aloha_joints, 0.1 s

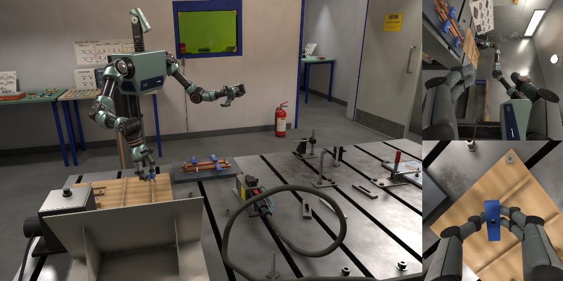R joints 20 50 66 54 -79 71, 532 -595 95, 29 4 -96, 1 -100 -4, 18, tips 0 -17 145, 12 18 146, -12 18 146. L joints 30 19 74 107 -99 100, 545 142 296, -6 -100 -4, -7 -4 100, 64, tips 0 41 146, 12 -40 147, -12 -40 147. Torso joints 774. Base. Camera 1383 -1564 707, -45 83 -34, 88 47 -4
[0.521, 0.326, 1.292, 1.862, -1.730, 1.750, 0.51, 0.000, 0.041, 0.146, 0.012, -0.040, 0.147, -0.012, -0.040, 0.147, 0.349, 0.873, 1.154, 0.934, -1.371, 1.237, 0.14, 0.000, -0.017, 0.145, 0.012, 0.018, 0.146, -0.012, 0.018, 0.146, 0.774, 0.000, 0.000, 0.000]

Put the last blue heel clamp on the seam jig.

[0.525, 0.325, 1.282, 1.860, -1.733, 1.746, 0.51, 0.000, 0.041, 0.145, 0.012, -0.040, 0.147, -0.012, -0.040, 0.147, 0.450, 0.757, 1.204, 0.757, -1.537, 1.522, 0.03, 0.000, 0.005, 0.134, 0.012, -0.001, 0.139, -0.012, -0.001, 0.139, 0.774, 0.000, 0.000, 0.000]
